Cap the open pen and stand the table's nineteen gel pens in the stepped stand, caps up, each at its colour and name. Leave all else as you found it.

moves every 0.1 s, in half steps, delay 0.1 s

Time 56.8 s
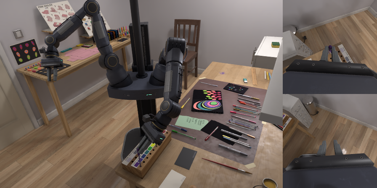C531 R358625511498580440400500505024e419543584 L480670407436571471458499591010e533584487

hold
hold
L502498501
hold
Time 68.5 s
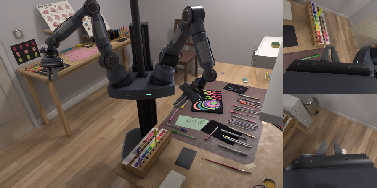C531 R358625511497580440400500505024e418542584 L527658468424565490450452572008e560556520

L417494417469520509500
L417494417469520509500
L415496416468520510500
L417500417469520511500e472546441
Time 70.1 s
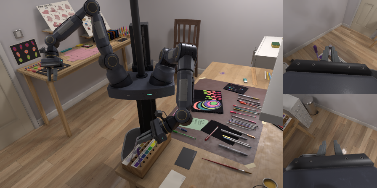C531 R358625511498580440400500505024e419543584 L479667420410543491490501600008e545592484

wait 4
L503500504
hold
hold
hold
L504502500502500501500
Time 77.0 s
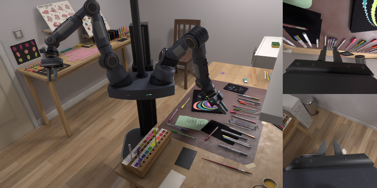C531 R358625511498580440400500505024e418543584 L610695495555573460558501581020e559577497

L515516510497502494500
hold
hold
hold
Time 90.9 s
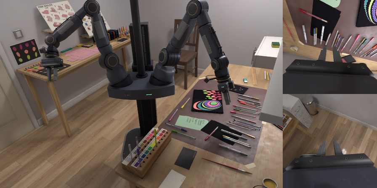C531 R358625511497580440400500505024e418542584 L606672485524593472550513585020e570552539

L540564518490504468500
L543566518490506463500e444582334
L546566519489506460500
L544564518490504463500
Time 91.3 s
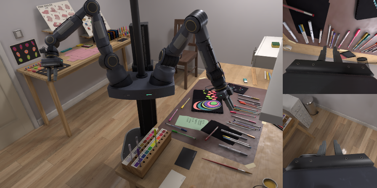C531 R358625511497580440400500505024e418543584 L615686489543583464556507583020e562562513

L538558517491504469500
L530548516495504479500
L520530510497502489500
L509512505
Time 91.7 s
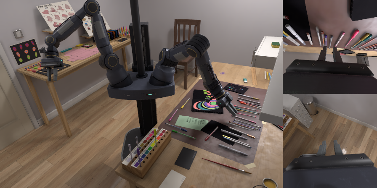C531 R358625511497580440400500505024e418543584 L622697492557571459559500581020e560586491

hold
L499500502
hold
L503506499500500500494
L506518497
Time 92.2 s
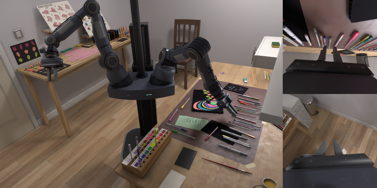C531 R358625511497580440400500505024e418543584 L623698492557571459559500581020e561589490

L509530496
L508534497
L505530498498500499500
L503524499
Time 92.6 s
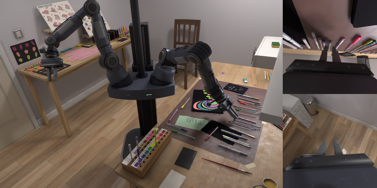C531 R358625511498580440400500505024e418543584 L624703491557571459559500581014e562595488

L500516500
hold
hold
L499498502500500500486
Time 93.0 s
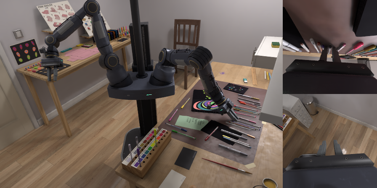C531 R358625511497580440400500505024e418543584 L625708491557570458559500581014e563600486

hold
hold
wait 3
L501496503
L501488503
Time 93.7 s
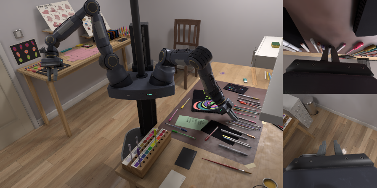C531 R358625511497580440400500505024e418543584 L625707491557570458559500581008e562600486

L499478502
L499462502
L499454502
L501466503
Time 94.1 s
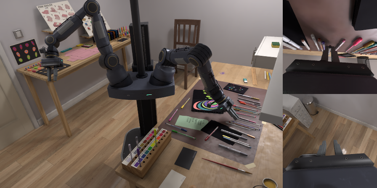C531 R358625511497580440400500505024e418543584 L625703491557570458559500581008e562595488

L500486500
hold
hold
hold
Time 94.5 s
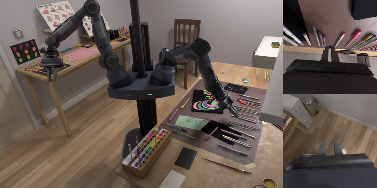C531 R358625511497580440400500505024e418543584 L625699491557570458559500581008e561590489

L491476500494496508500e510460523
L480452494489492517500e513422549
L472434481484490523500e508396572
L467424463482488527500
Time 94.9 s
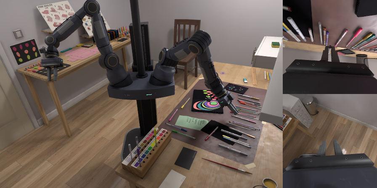C531 R358625511497580440400500505024e418542584 L623694490555572457556506582008e562583494

L468418445480488530500
L470418433480488530500
L474422424480488530500
L475424417481488528500
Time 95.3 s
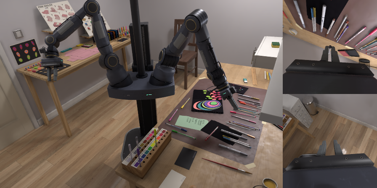C531 R358625511497580440400500505024e418543584 L615676478542576450544531584008e562561514

L474426415483490529500
L473428414484492528500
L476436420484492526500
L473440421485492524500
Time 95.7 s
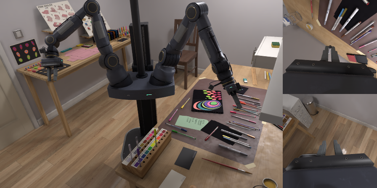C531 R358625511498580440400500505024e418543584 L610661460531577444530549582008e567554531

L469440421487494525500
L459438414486494527500
L452438410485494528500
L444442408484494530500
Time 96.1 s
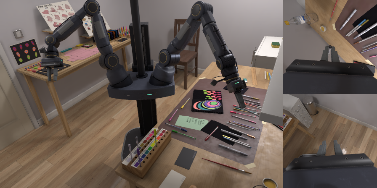C531 R358625511498580440400500505024e418543584 L605651445522576439517559579008e575555538

L441448413486494531500
L434450414486494531500e503512468
L426454421486494531500e496512464
L417456426487494534500
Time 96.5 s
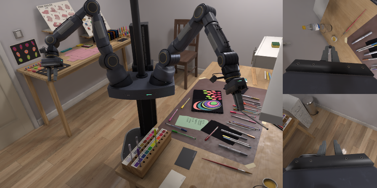C531 R358625511497580440400500505024e418543584 L591638424507572431497569572008e578558533

L408464434488494537500
L404470446491492536500
L396476457491492538500
L394482474492492537500
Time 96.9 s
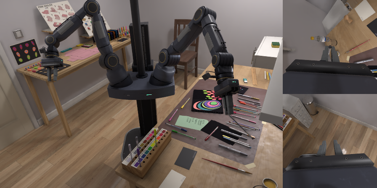C531 R358625511497580440400500505024e418543584 L575632411494568427477571567008e576561526

L389486492494492537500
L385488508496492538500
L387488523497492537500
L388488534498492535500
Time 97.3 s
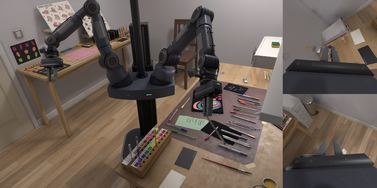C531 R358625511497580440400500505024e418543584 L552629408481561423455564562008e573560524

L392488543499492533500
L397488551501492532500
L401490557502492530500
L401492561503492529500
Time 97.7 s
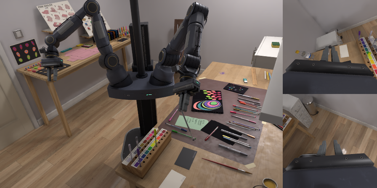C531 R358625511497580440400500505024e418543584 L526627418471554421435549558008e567555527

L401500561503492529500
L403508560504492527500
L410524561506490528500
L417540561506488528500e482506473
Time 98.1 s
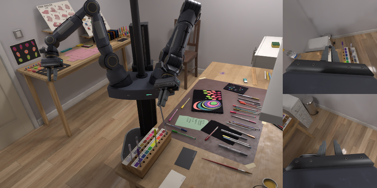C531 R358625511497580440400500505024e418543584 L506628430465549420423533554008e559550530

L432560557505488530500e493522449
L444576557505488530500e493534431
L455584551505488530500e489548416
L466594548508484529500e485564402
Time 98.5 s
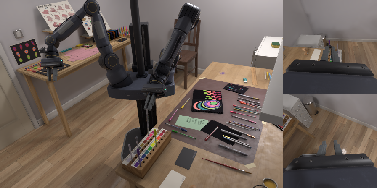C531 R358625511498580440400500505024e418543584 L492641442463545419413513548008e556554521

L475592530504488522500
L481588510
L488572496
L495550493
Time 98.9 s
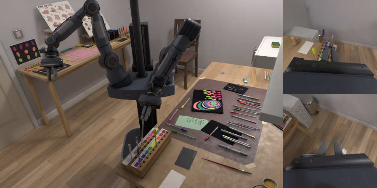C531 R358625511498580440400500505024e418542584 L486661447463543418409501542008e552568501

L498528495
L499514497
L498506499
L500502500
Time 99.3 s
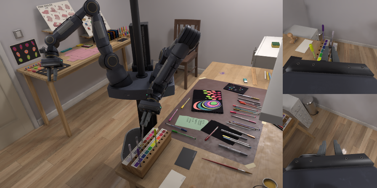C531 R358625511498580440400500505024e418542584 L486666445463543418409501542008e550576495

hold
hold
hold
L504502505
L507508508502498501500
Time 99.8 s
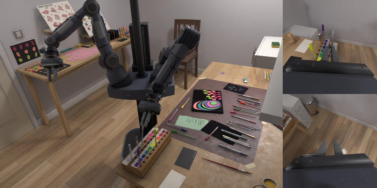C531 R358625511498580440400500505024e418542584 L486667445463543418409501542008e550576494

L506510510
L504508509
L503506504
L499504497503500499500
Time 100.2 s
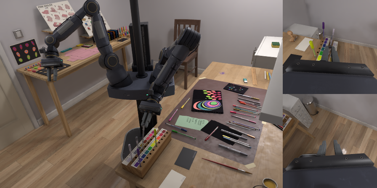C531 R358625511498580440400500505024e418542584 L487669447463543418409500541008e550577493

L497502494508500497500
L496498491512500495500
L496498491512502495500
L497498489512500495500
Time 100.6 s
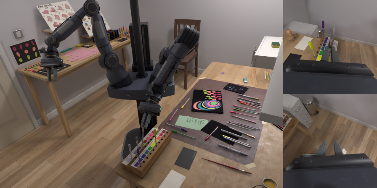C531 R358625511498580440400500505024e418542584 L486669445464547420409500541008e549576494

L497500489513500493500
L496500487515500492500
L494502486515500492500
L494502486515500492500
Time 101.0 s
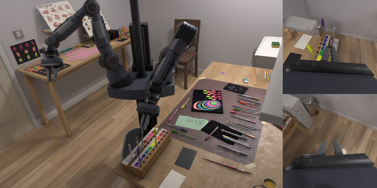C531 R358625511498580440400500505024e418542584 L485669442466556425409500541008e547571497

L491508482518500491500
L491512478521500490500
L491516482517500493500
L496516491509500496500
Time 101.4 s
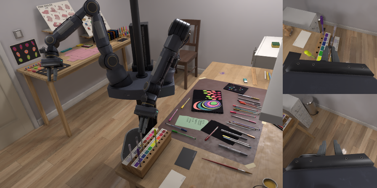C531 R358625511497580440400500505024e418542584 L483672437470569434409500542008e539567499

L499514497
L500508500
L502502501500500500500
hold
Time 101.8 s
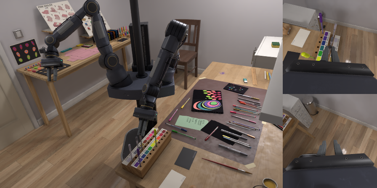C531 R358625511498580440400500505024e418542584 L482674437471571436409500542008e536568499

hold
hold
hold
L502500501500500500512
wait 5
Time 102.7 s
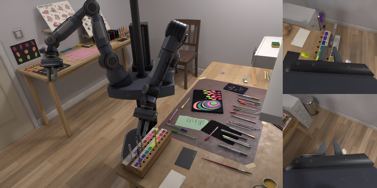C531 R358625511498580440400500505024e418542584 L482675437471571436409500542020e536568499

L506488514
L517470536
L527452557501502498500
L533440567501506494500
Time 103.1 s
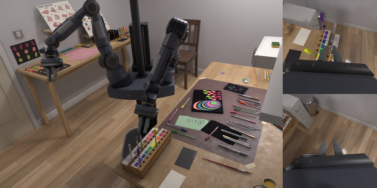C531 R358625511498580440400500505024e418542584 L483672440471571436409501542020e537565501

L538442569504512484500
L544446568507518474500e486430605
L547456558507520474500e475442602
L549470545507520477500e460456590
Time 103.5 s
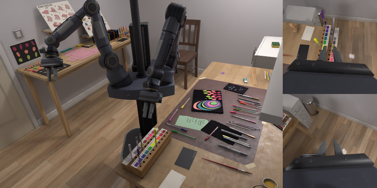C531 R358625511498580440400500505024e418542584 L492659455475577441414511550020e538551519

L551482536507518479500
L557488529507518479500
L574496527507522474500
L588506525507524470500
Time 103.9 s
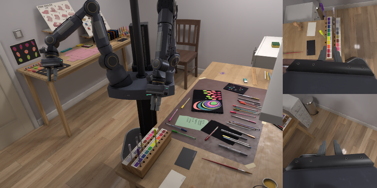C531 R358625511498580440400500505024e418543584 L504655462479583448425521563020e529544536

L595514522507522470500
L595516520508524468500
L594516519509524469500
L590516517509524469500
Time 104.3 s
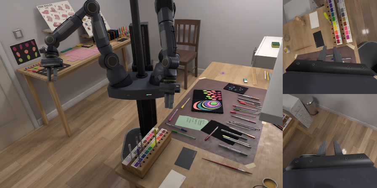C531 R358625511498580440400500505024e418543584 L522658466490589455443532576020e526543540

L592516518508524468500
L589516519507524470500
L588516521507522470500
L590516522507524470500
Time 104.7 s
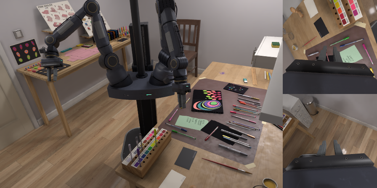C531 R358625511498580440400500505024e418543584 L541662470502592461465537586020e527544537

L590514522507524470500
L587514523508524471500
L587516523508522468500
L585520523507522470500
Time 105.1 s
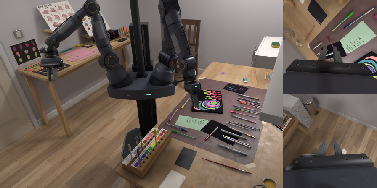C531 R358625511498580440400500505024e418543584 L559665475516592465489537592020e531545534

L584524525507524470500
L583528527508524471500
L580530528508524468500
L578534527508524468500
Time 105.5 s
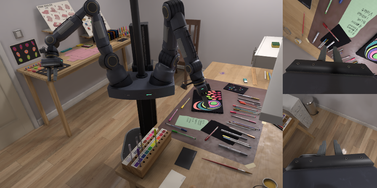C531 R358625511498580440400500505024e418543584 L575669479528590466510533594020e536547527

L576540528507524470500e537534442
L573544529507524470500e542544436
L569546529507524470500
L564550529508524471500
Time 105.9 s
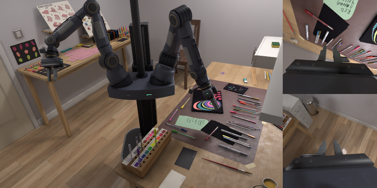C531 R358625511498580440400500505024e418543584 L592679485543583464536521591020e543555515

L561556529508524471500
L558558528507522470500
L552554527505522473500
L544548523505518478500
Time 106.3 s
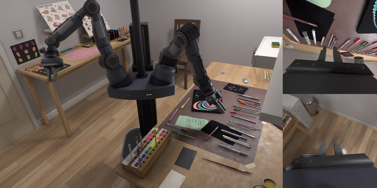C531 R358625511498580440400500505024e418543584 L605691491553575460553507584020e549572497

L536540518503512486500
L523526512
hold
L501500503501500498500
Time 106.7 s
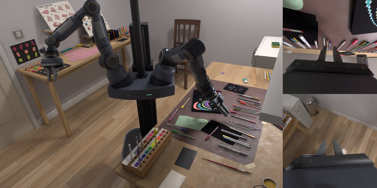C531 R358625511498580440400500505024e418543584 L611698494556571458560500580020e554589488

L499498502
L501498503500500500500
hold
hold
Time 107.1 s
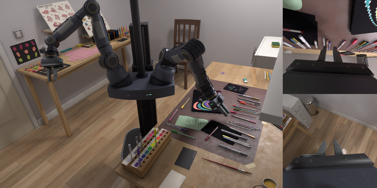C531 R358625511498580440400500505024e418543584 L611698494557571458560499580020e554590487

L504512497500498500493e508512497
L510526494
L510534494
L506532497
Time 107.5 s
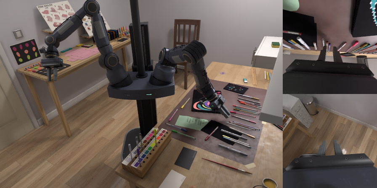C531 R358625511497580440400500505024e418542584 L613702493557571458559499580014e555592487

L503526499498500499500
L502520501
L509510496
L516502490
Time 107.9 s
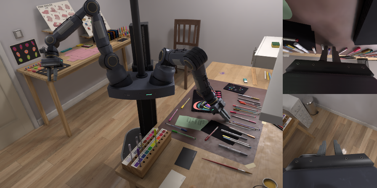C531 R358625511498580440400500505024e418542584 L613707493557570458559500580013e556599484

L523498485
L527498482
L528498481
L524498483
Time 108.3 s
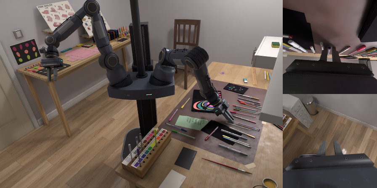C531 R358625511498580440400500505024e418542584 L618707489557570458560500580013e558599485

L521498486
L517500489
L506500497
L498500504
